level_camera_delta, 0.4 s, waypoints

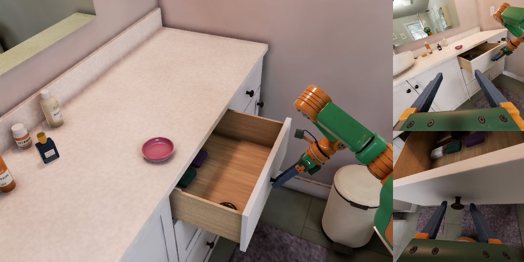R 225 857 760, -69 72 -4, 40 42 81, 56. L 233 622 266, -60 21 77, 80 18 57, 80. Camera 918, -3 64 77, 100 4 0

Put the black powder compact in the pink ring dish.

R515450506508486501500 L500500500500500500500
